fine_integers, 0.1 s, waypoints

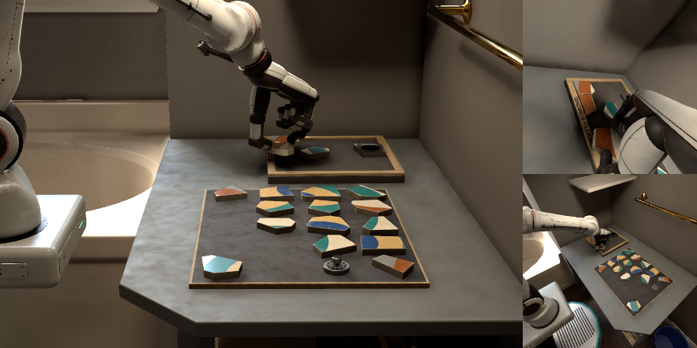R 588 177 59, 0 -2 -100, 79 61 -1, 26, tips 23 34 155, 24 99 157, 9 64 90, -14 61 80, -31 60 73. Base. Camera 520 -1418 535, 2 95 -32, 100 -2 0
58777,17689,5868,13752,28147,-219,2631,2350,3374,15544,2386,9912,15685,903,6358,9004,-1432,6110,8029,-3148,5959,7268,0,0,0

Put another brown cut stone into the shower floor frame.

59922,20171,5876,9989,29785,11,1071,2450,4869,15044,2595,8602,15162,902,6384,9079,-1456,6135,8009,-3099,5958,7255,-13,24,0
